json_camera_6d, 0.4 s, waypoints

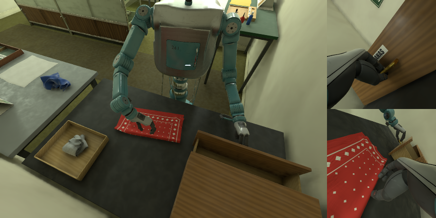R -96 117 818, 1 70 71, 98 14 -15, 41, tips 15 19 125, 21 74 126, 4 75 126. L 385 201 736, -5 100 6, 5 -6 100, 0, tips 15 -42 123, 22 -50 125, 5 -51 125. Base. Camera 781, 0 -60 -80
{"right": {"position": [-0.096, 0.117, 0.818], "rotation": [0.202, -0.699, 0.686, 0.979, 0.139, -0.146], "gripper": 0.041, "thumb": [0.015, 0.019, 0.125], "index": [0.021, 0.074, 0.126], "middle": [0.004, 0.075, 0.126]}, "left": {"position": [0.385, 0.201, 0.736], "rotation": [-0.997, -0.057, 0.044, 0.047, -0.056, 0.997], "gripper": 0.000, "thumb": [0.015, -0.042, 0.123], "index": [0.022, -0.050, 0.125], "middle": [0.005, -0.051, 0.125]}, "base": [0.000, 0.000, 0.000]}

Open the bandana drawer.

{"right": {"position": [-0.096, 0.116, 0.818], "rotation": [0.202, -0.698, 0.687, 0.979, 0.140, -0.146], "gripper": 0.040, "thumb": [0.015, 0.019, 0.124], "index": [0.021, 0.074, 0.125], "middle": [0.004, 0.075, 0.125]}, "left": {"position": [0.424, 0.123, 0.793], "rotation": [-0.997, -0.055, 0.045, 0.048, -0.054, 0.997], "gripper": 0.000, "thumb": [0.019, -0.069, 0.110], "index": [0.018, -0.029, 0.115], "middle": [0.005, -0.042, 0.120]}, "base": [0.000, 0.000, 0.000]}
